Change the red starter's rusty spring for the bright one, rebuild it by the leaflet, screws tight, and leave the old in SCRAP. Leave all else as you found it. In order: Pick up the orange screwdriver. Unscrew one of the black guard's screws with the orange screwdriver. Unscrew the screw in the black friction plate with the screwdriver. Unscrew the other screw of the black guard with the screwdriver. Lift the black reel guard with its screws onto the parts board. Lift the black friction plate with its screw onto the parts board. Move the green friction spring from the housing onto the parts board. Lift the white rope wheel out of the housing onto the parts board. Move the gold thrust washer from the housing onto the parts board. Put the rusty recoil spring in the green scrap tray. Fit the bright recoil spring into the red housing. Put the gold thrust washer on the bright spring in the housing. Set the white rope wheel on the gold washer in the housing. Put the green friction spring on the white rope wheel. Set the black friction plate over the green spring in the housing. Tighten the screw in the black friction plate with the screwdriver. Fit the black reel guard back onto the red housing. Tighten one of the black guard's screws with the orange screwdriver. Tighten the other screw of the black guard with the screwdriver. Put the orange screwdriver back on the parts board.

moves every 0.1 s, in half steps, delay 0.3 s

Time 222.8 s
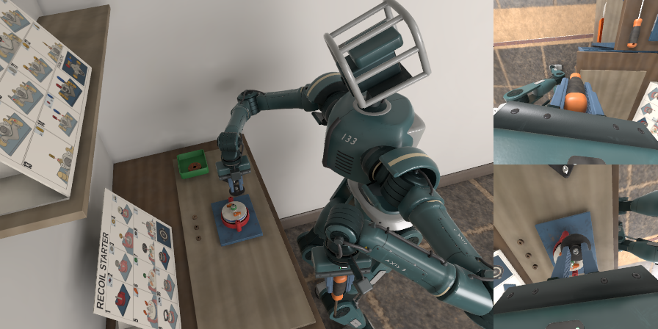C542 R470731471500600500596500527021e484687542 L534691351502600498400502496029e597667329

hold
hold
hold
hold
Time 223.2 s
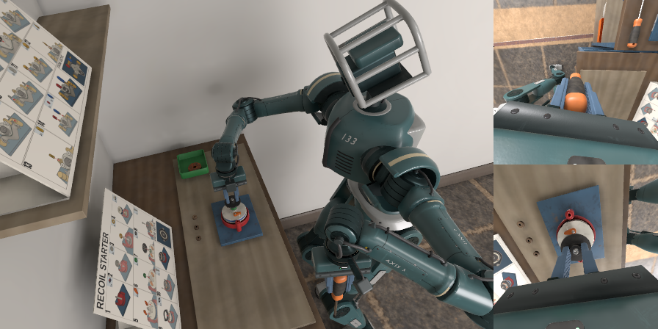C542 R467731457500600500596500527021e481687531 L534691351502600498400502496029e597667329

R500504500
R500510500
R500514500
R500516500
R500520500
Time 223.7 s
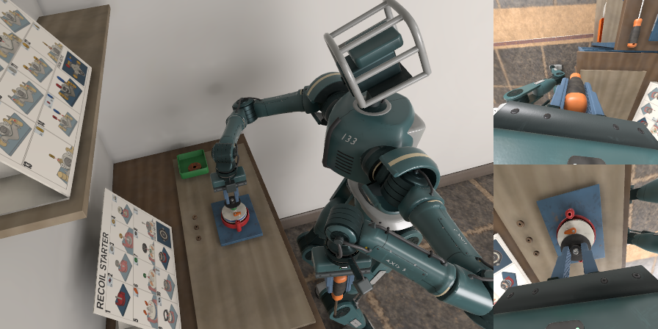C542 R467731457500600500596500527021e481687531 L534691351502600498400502496029e598667329

R501520502
R501512502
hold
R500502500
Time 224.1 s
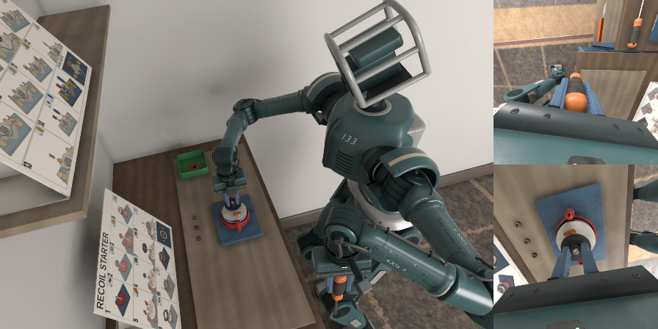C542 R467735457500600500596500527021e482688531 L534691351502600498400502496029e598667329

hold
R500502500500500500513 L496498505
L480500531500498500500
R500498500500500500540 L461500560
R498478501500500500540 L447500582500496500500e420464496
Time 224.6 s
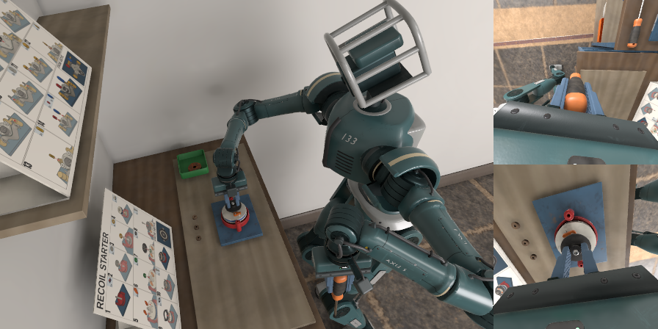C542 R467736457500600500596500527021e482689531 L534691351502600498400502496029e598667329

R498456504500498500540 L441498591e409456501
R497452521500492500540 L440498594501496502500e401452511
R495462547500486500532 L439500595501496502500e395456520
R492474573500476500500 L437500596501494502500e392460530
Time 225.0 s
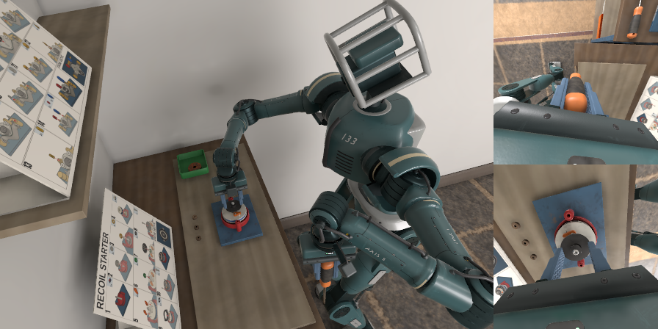C542 R467735457500600500596500527051e482688531 L527691362502600497400502494029e587662328

R489486594500468500500 L438498598e390466538
R487494603500466500500 L438498598500496500500e392468547
R489500602502466499500 L439500595500496500500
R489504602502466499500 L439500595501496502500
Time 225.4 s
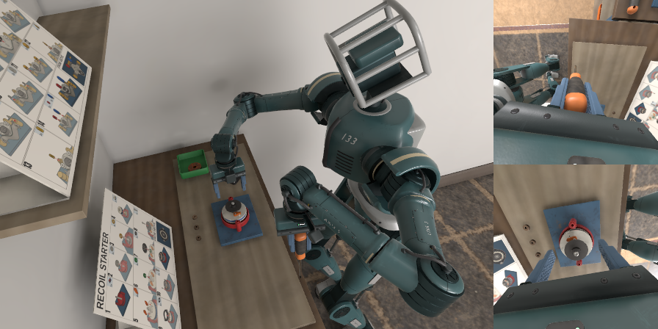C542 R466726466500600500593500537087e483684539 L514691382502600497400502491029e565653332

R487506603500466500500 L437500596501494502500
R487508603500466500500 L439500595
R489510604502464499500 L439500595501496502500
R489512602502464499500 L439498595501496502500e432484585
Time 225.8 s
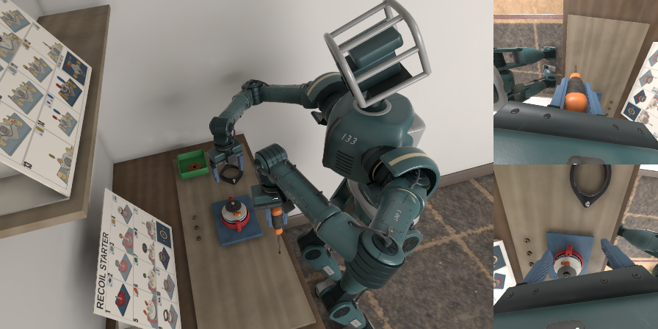C542 R463726488500600500581500559092e491682558 L501690402502600497401502488029e543647344

R488514600501466502500 L437498596501496502500e436484591
R489518587501470502500 L439498595501496502500e443490594
R492518571500476500500 L437500593501496502500e449494600
R496514541502486499500 L437500593500496500500
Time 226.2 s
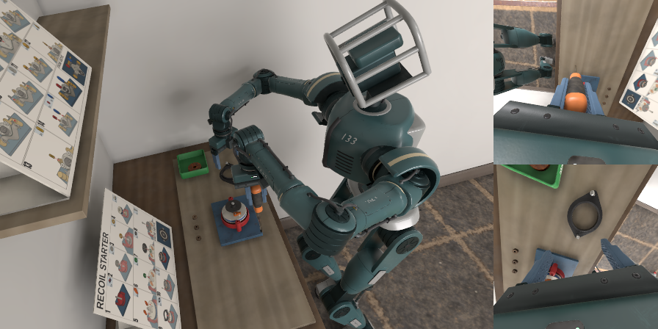C542 R461728510500600500564500577092e503680572 L488690422502600497401502484029e526644361

L437498593500496500500
R498500501 L445500583501496502500
L453500570501496502500
L472498541
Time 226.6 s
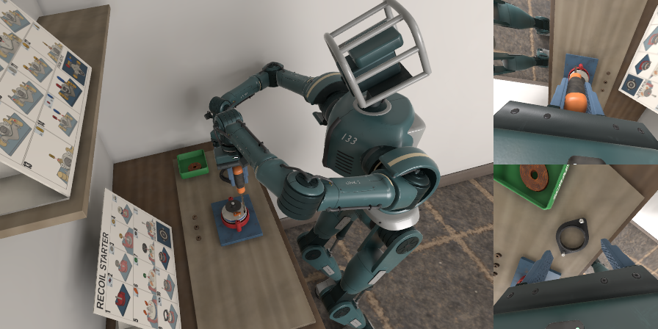C542 R459732524500600500549500587092e511678579 L475690443503600497402502481029e515642382

hold
L498498497
hold
hold
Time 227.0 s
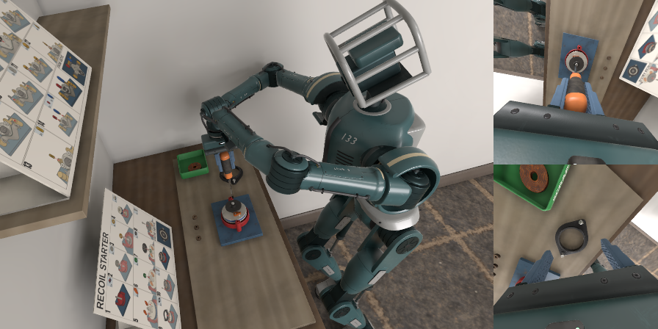C542 R459732524500600500549500587092e511678579 L466691457503600498402502478029e510644400

hold
L500512500
L498524501498500501500
L498528501
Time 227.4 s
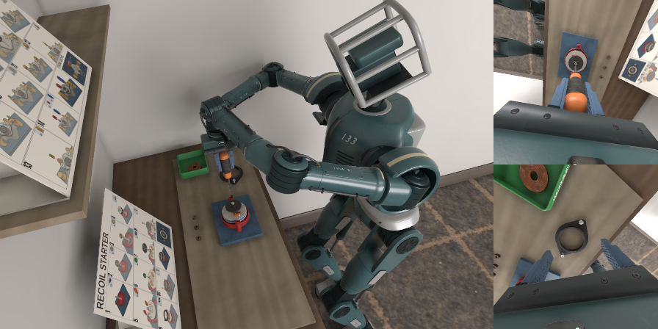C542 R459732524500600500549500587092e511678579 L465690457502600498402502478029e510644400

L501524502
L500520500
L500516500
L500510500
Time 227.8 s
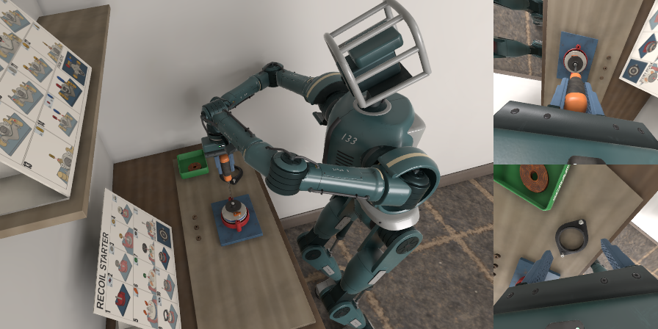C542 R459732524500600500549500587092e511678579 L465694458502600497402501478029e510646400

L500508500500508500500
L500508500500548500500e499502498
L500508500500594500500e498506497
L500506500499618498500e500510493
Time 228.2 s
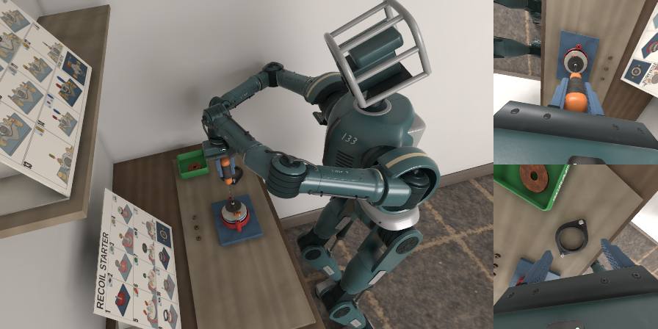C542 R459731524500600500549500587092e511678579 L465697458502600497402501478029e509647400

L500506500499620498500
L499506498499624498500
L501506497500622500500e498510489
L501506497500622500500
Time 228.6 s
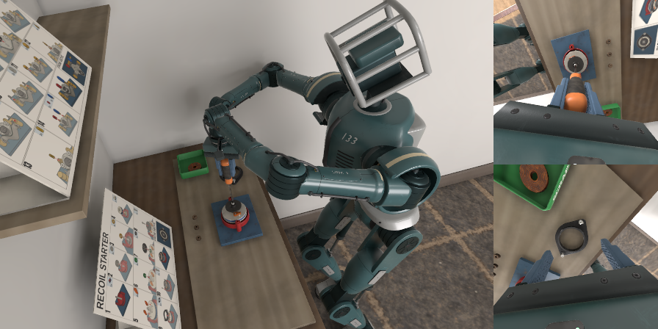C542 R459732524500600500549500587092e511678579 L465697458500600497402501522029e509648399

L501506497500624500500
L499506498497622499500e499512491
L500506500497622499500
L499506498497624499500
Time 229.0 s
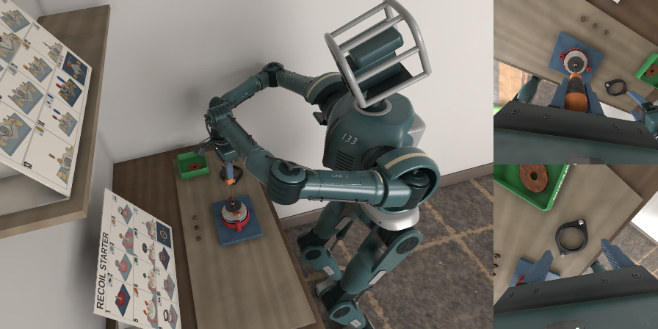C542 R459732524500600500549500587092e511678579 L466697458497600499465500594029e509651397

L499506498500624500500e498510494
L498506497500622500500
L499506498498624501500
L499506498498624501500
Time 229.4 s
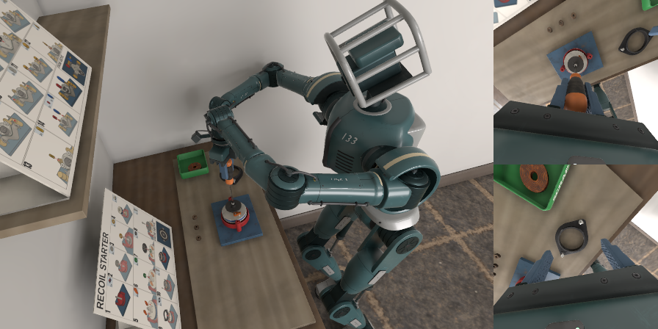C542 R459731524500600500549500587092e511678579 L466698458497600501551501586029e508653395

L499506498498622501500e497508502
L499506498500622500500
L499506498500622500500
L497506499498622501500e497504509
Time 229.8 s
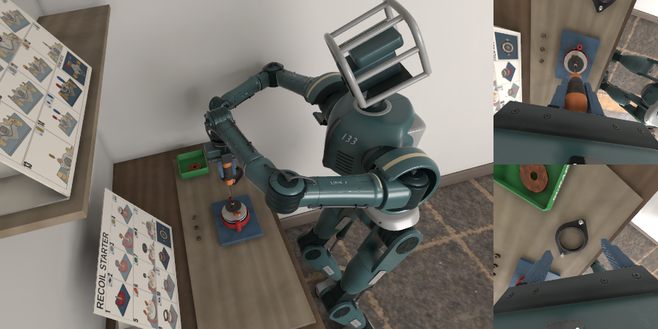C542 R459731524500600500549500587092e511678579 L466698458498600503599501516029e508656395

L497506499497624499500
L497506499500624500500
L500506500500622500500
L500506500500622500500e498502508
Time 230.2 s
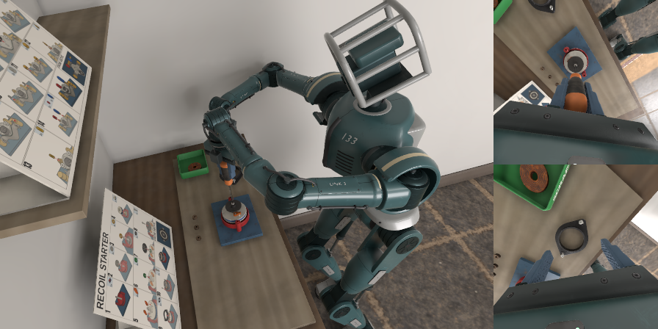C542 R459731524500600500549500587092e511678579 L466698457501600503575501434029e508657395

L500506500500614500500
L500506500500574500500
L500506500499530498500
hold
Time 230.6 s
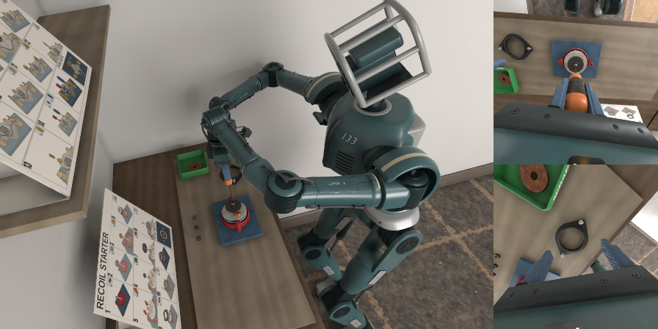C542 R459732524500600500549500587092e511678579 L466698457503600501498501400029e507658397

hold
L500496500
L500488500500492500500
L500486500500450500500
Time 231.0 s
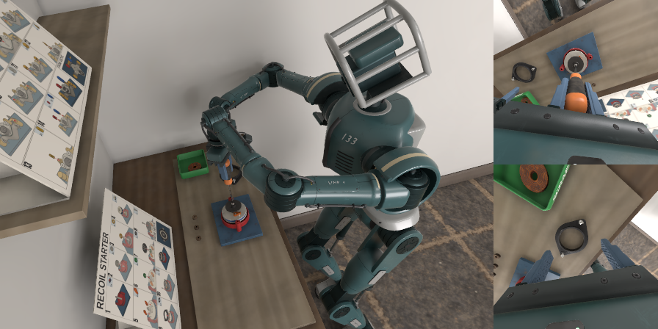C542 R459731524500600500549500587092e511678579 L466698457503600500465501406029e507658398

L500492500500406500500e503492493
L500498500500384500500e503490491
L500500500500380500500
L500500500500378500500
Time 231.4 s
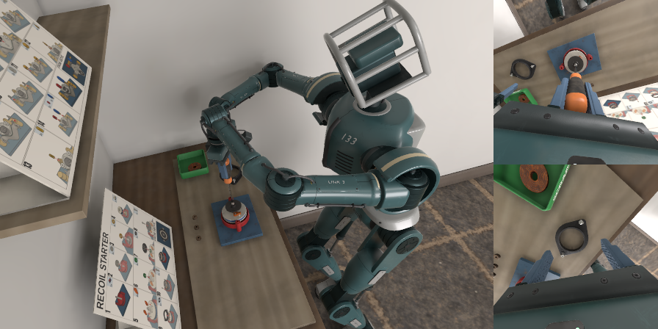C542 R459732524500600500549500587092e511678579 L466696457503600500478501402029e507657398

L501500502500378500500
L503500501500378500500e503490491
L502500499500378500500
L500498500500378500500
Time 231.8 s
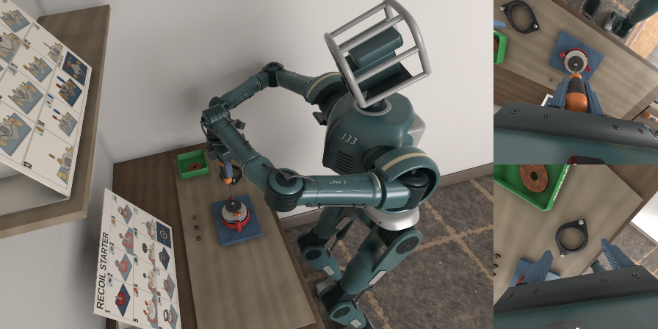C542 R459732524500600500549500587092e511678579 L465696457502600503560501420029e508656397

L500500500500378500500e502490499
L500500500500376500500
L500498500500378500500
L500500500500380500500e502486503
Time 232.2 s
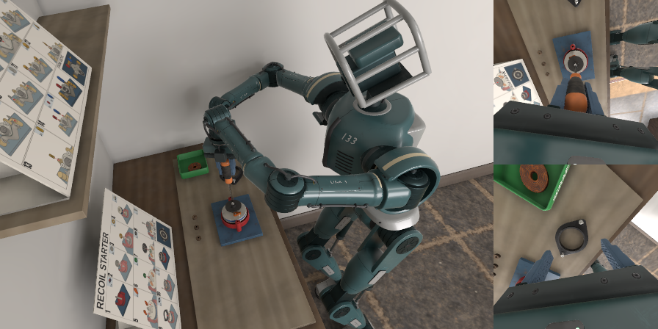C542 R459731524500600500549500587092e511678579 L466696457499600503600501495029e508655395

L498500501498378501500
L500500500500378500500
L500500500501376502500e502488506
L500500500501378502500
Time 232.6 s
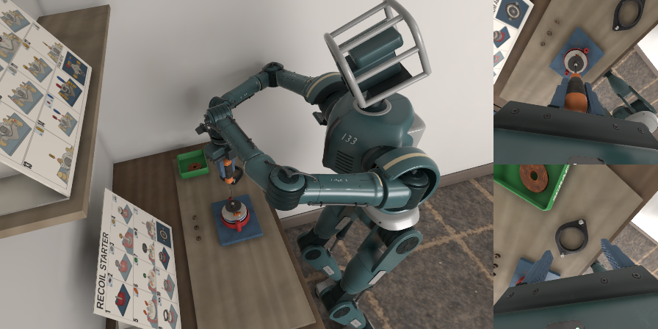C542 R459732524500600500549500587092e511678579 L466696458497600502574501567029e509652395

L498498501500378500500
L500500500500378500500e502486513
L500500500500378500500
L500498500501378502500
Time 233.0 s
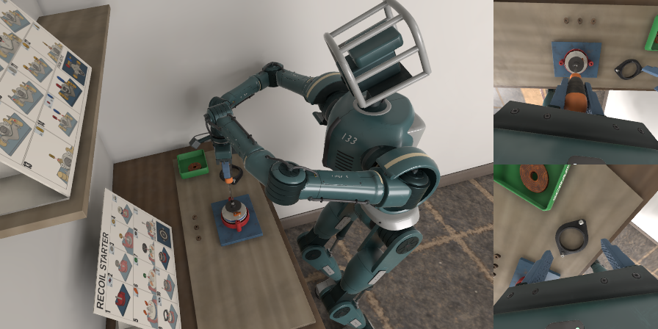C542 R459732524500600500549500587092e511678579 L465696458497600499485501599029e509650397

L500500500501386502500e502490506
L500508500500428500500
L500512500500470500500
L500512500
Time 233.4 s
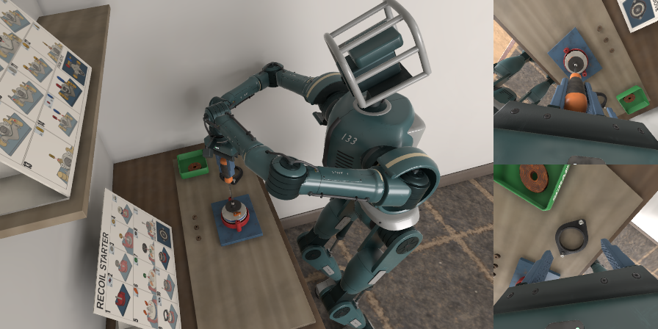C542 R459732524500600500549500587092e511678579 L465696458499600497420501560029e510648399

L500510500500508500500
L500510500498550501500
L500510500497594499500
L499508498499616498500e499510491
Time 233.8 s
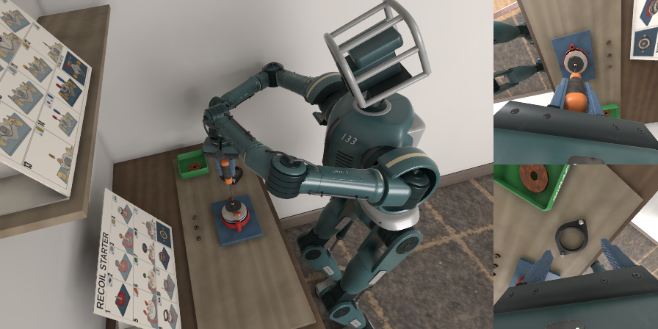C542 R459731524500600500549500587092e511678579 L465697458500600497402501520029e510647399

L499508498499622498500e499508491
L499508498500624500500e498512489
L499508498500624500500e496514491
L499508498499624498500e498514489
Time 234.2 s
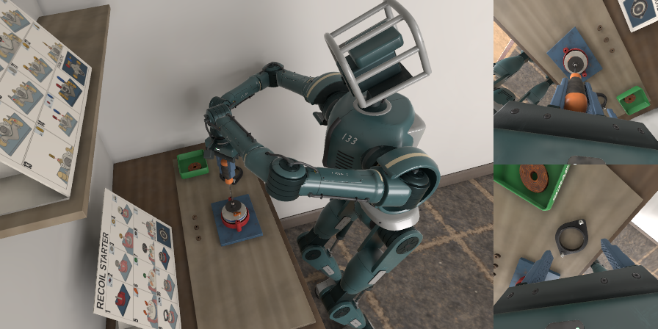C542 R459731524500600500549500587092e511678579 L466698458499600497420501559029e509649398

L499508498498622501500e498514489
L499508498498624501500e497514492
L499508498500622500500e497516492
L499508498500622500500e497518492
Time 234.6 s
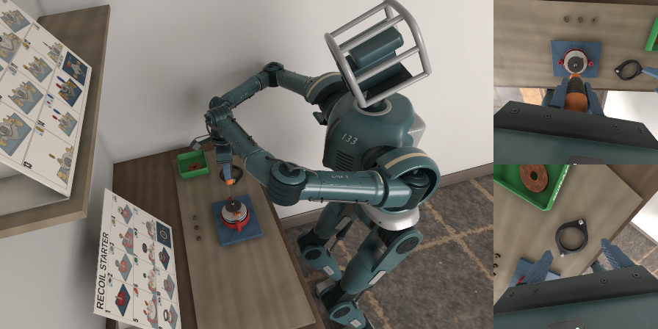C542 R459731524500600500549500587092e511678579 L466698458497600500505501600029e509651396

L499508498500622500500e496514498
L499508498500624500500
L497508499500624500500
L497506499500624500500
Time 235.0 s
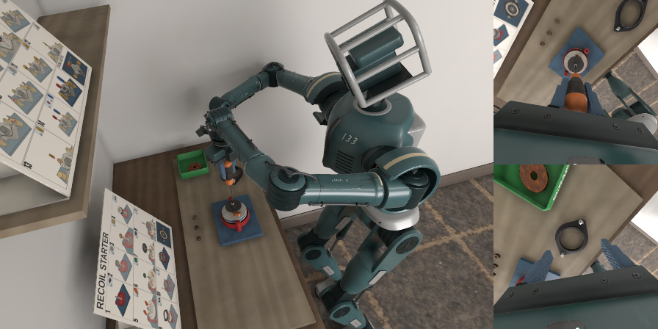C542 R459732524500600500549500587092e511678579 L466698458497600502580501560029e509653395

L497506499500622500500e498508504
L498506501500622500500
L500506500500622500500
L500506500500622500500
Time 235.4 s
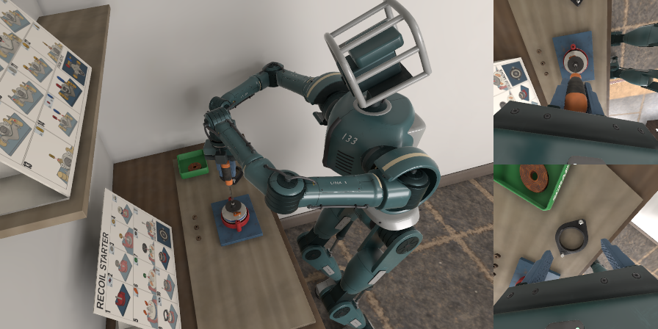C542 R459731524500600500549500587092e511678579 L466698457500600504597501476029e508656395

L500506500500622500500e497506509
L498506501500622500500
L498506501500620500500
L498506501499622498500e500504507
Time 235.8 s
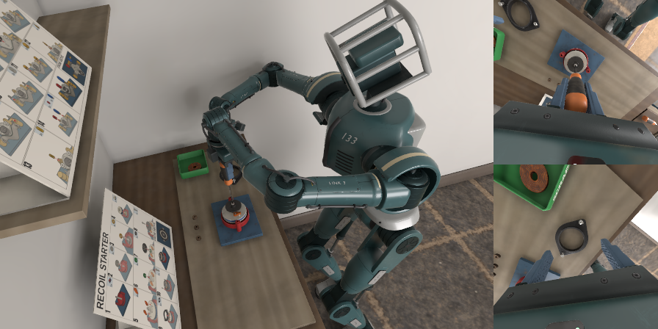C542 R459731524500600500549500587092e511678579 L466698457502600503554501416029e508657397

L500506500500614500500
L499506498500576500500
L499506498
hold
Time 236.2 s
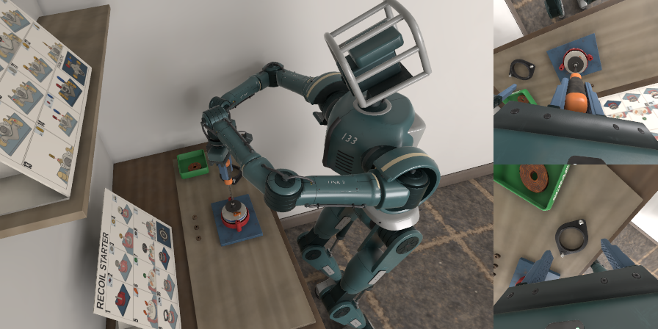C542 R459731524500600500549500587092e511678579 L466698458503600500470501404029e507658399

hold
L500498500
L500488500499494498500
L500486500500452500500e501488502
L500492500500408500500e504486495
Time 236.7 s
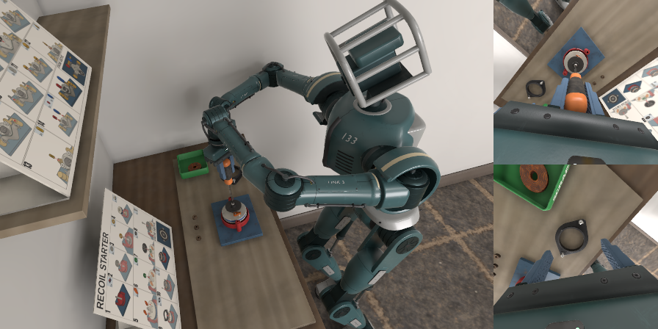C542 R459731524500600500549500587092e511678579 L466698458503600499433501426029e507658399

L499498498500382500500
L499500498500380500500
L500500500501378502500
L500500500501378502500e502492489
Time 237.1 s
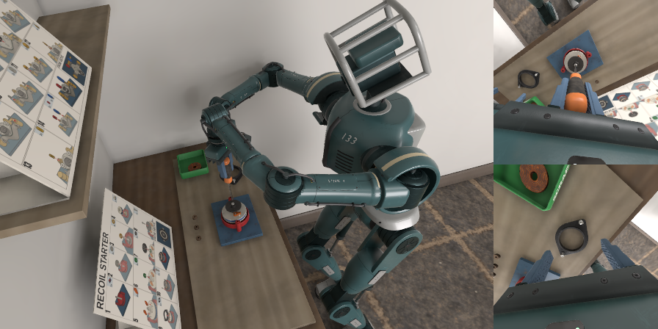C542 R459732524500600500549500587092e511678579 L466696458503600500461501408029e508656399

L502500499500376500500
L502498499500380500500
L501498502500380500500
L500500500500376500500e503490493
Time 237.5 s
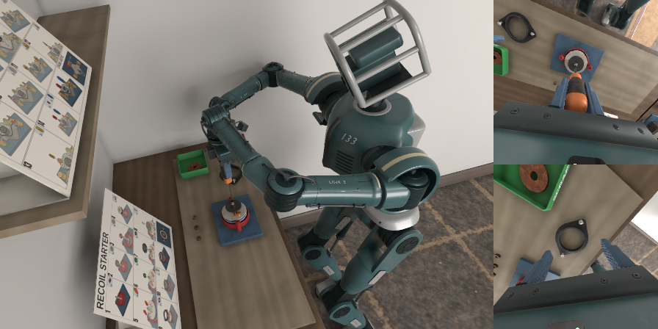C542 R459732524500600500549500587092e511678579 L465696457502600503547501411029e508656397

L500500500500376500500
L500500500500376500500
L501500502500378500500e503488501
L500500500500378500500
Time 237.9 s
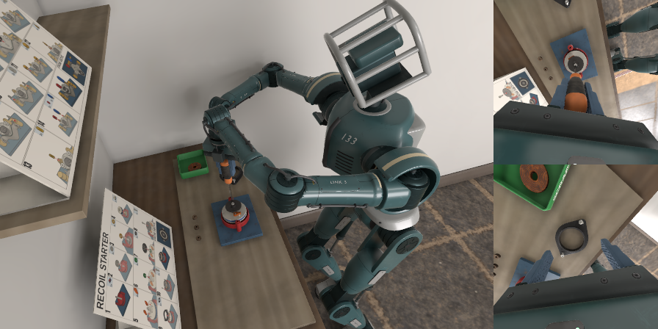C542 R459731524500600500549500587092e511678579 L466696458500600503598501479029e508654395

L500500500500378500500
L500500500501378502500e503482505
L500498500501378502500
L500498500500378500500
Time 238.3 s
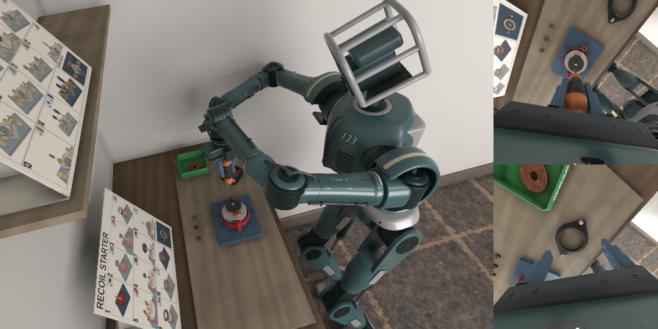C542 R459732524500600500549500587092e511678579 L466696457497600502578501563029e509652395

L500500500500378500500
L498500501500378500500e504486509
L498500501501378502500
L500500500500388500500
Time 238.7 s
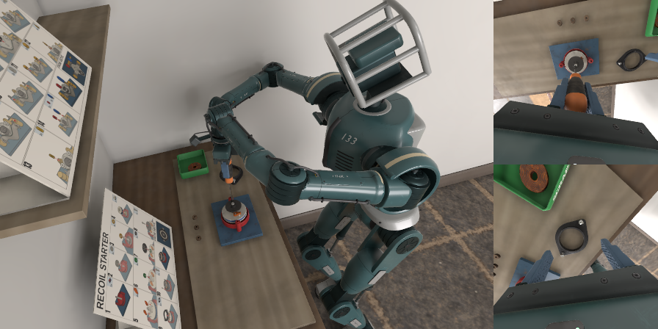C542 R459732524500600500549500587092e511678579 L466696458496600500512501599029e509649396

L500506500500428500500
L500512500
L500514500
L500510500500508500500
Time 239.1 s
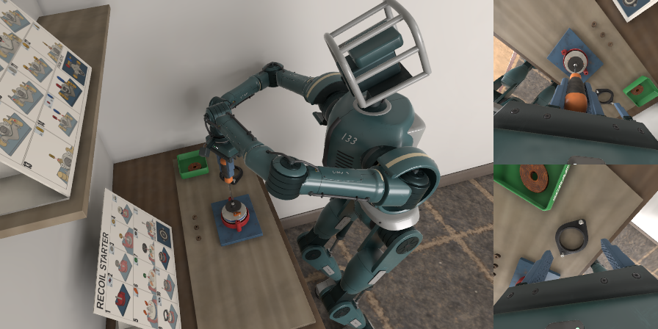C542 R459731524500600500549500587092e511678579 L465696458498600497430501572029e510647399

L499510498500548500500e499504496
L499510498500594500500e499506491
L500508500500618500500e498510489
L500508500498624501500e496514491
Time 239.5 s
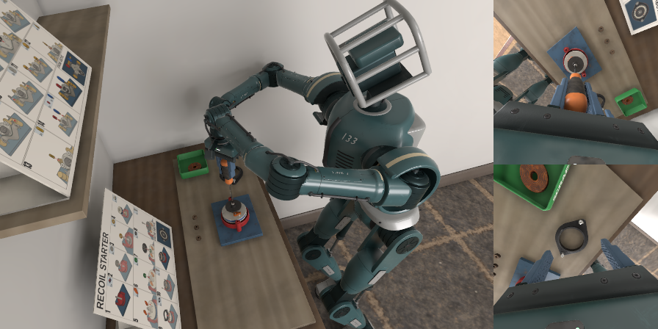C542 R459731524500600500549500587092e511678579 L466698458499600497418501557029e509648398

L500508500497624499500e497516492
L499508498499624498500e497516492
L499508498499624498500e499516488
L499508498500624500500e496518493
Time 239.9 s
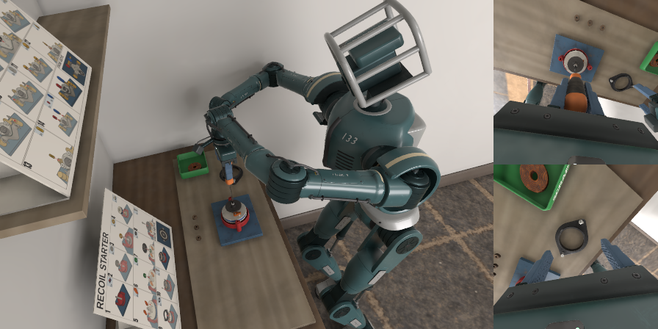C542 R459731524500600500549500587092e511678579 L466698458497600499479500598029e509649397

L499508498500624500500e497518492
L499506498500624500500e498514494
L499506498500622500500
L499506498500624500500
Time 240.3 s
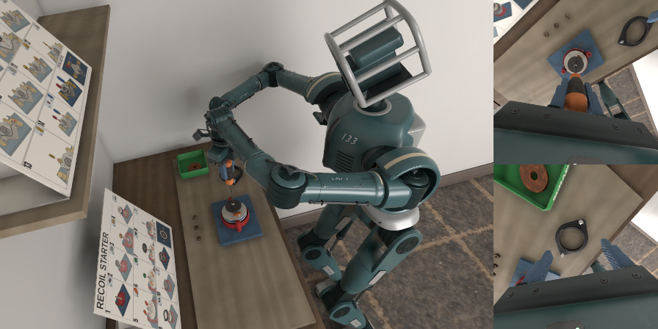C542 R459731524500600500549500587092e511678579 L466698458497600501553501585029e509652395

L497506499500624500500e496510505
L498506501498626501500
L498506501498624501500
L497506499500622500500
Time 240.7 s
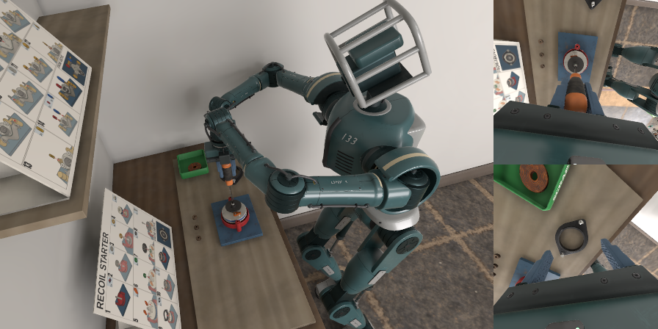C542 R459731524500600500549500587092e511678579 L466698457499600504600501502029e508655394

L497506499500624500500e499506506
L500506500500624500500
L500506500500626500500
L498506501500624500500
